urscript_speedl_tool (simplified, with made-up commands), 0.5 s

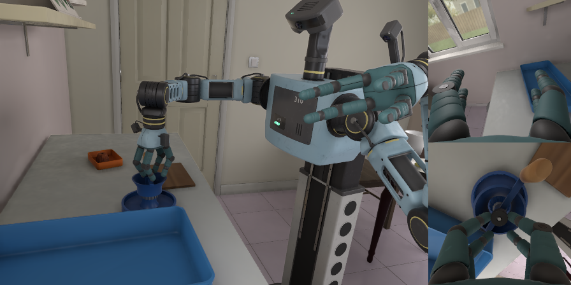R -145 367 812, 0 100 0, 63 0 78, 23, tips 19 -20 131, 19 20 131, -19 21 131, -19 -18 131. L 178 71 417, -87 22 -43, -37 26 89, 112, tips 19 66 131, 19 -66 131, -19 -66 131, -19 66 131. Base. Camera 495, 2 31 95, 100 -7 0

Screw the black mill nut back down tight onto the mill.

right: speedl(in_tool([0.010, -0.026, 0.000, 0.01, -0.01, 1.55]), a=5)
right: rq_move(246)
right: set_thumb([0.001, 0.062, -0.031])
right: set_index([0.000, -0.085, -0.056])
right: set_middle([0.000, -0.083, -0.054])
right: set_ring([0.000, 0.084, -0.054])
left: speedl(in_tool([0.000, 0.000, 0.000, 0.00, 0.00, 0.00]), a=5)
left: rq_move(0)
left: set_thumb([0.000, 0.000, 0.000])
left: set_index([0.000, 0.000, 0.000])
left: set_middle([0.000, 0.000, 0.000])
left: set_ring([0.000, 0.000, 0.000])
set_base([0.000, 0.000, 0.000])
